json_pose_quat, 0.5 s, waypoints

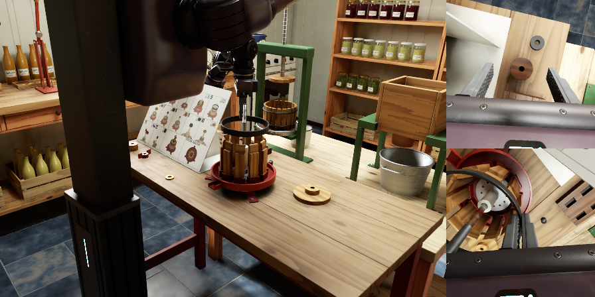R 402 -3 210, -1 -1 -100, 70 71 -1, 3. L 566 353 152, -6 48 -87, 100 7 -2, 77. Base. Camera -486 -757 564, 67 64 -38, 69 -73 1
{"right": {"position": [0.402, -0.003, 0.210], "rotation": [0.002, -0.378, -0.926, 0.004], "gripper": 0.003}, "left": {"position": [0.566, 0.353, 0.152], "rotation": [0.192, -0.662, -0.706, -0.163], "gripper": 0.077}, "base": [0.000, 0.000, 0.000]}

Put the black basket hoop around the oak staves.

{"right": {"position": [0.400, -0.003, 0.199], "rotation": [0.000, -0.380, -0.925, 0.002], "gripper": 0.000}, "left": {"position": [0.571, 0.370, 0.059], "rotation": [0.194, -0.648, -0.714, -0.178]}}
